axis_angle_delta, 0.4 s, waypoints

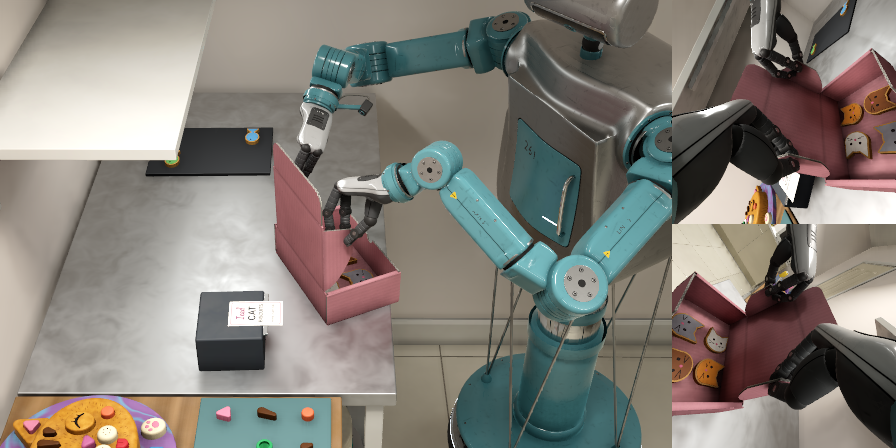R 592 -133 1054, 40 1 -91, 49 84 22, 0, tips 14 28 123, 20 39 121, 4 48 125. L 590 41 1054, 40 1 -91, -50 84 -22, 0, tips 13 -29 123, 20 -40 122, 2 -48 125. Base. Camera 1133 1158 2015, -34 -72 -60, -90 43 0

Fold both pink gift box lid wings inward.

right position: -0.4 0.0 -0.3; rotation: 0.00 -1.00 0.01 2.3; gripper: 0.0; thumb: 0.4 2.3 -0.7; index: -0.1 -1.0 -0.5; middle: 0.1 -1.0 -0.5
left position: -0.4 0.0 -0.4; rotation: -0.16 -0.99 0.03 2.1; thumb: 0.5 -2.3 -0.7; index: -0.2 0.9 -0.6; middle: 0.3 1.1 -0.5
base: 0.0 0.0 0.0
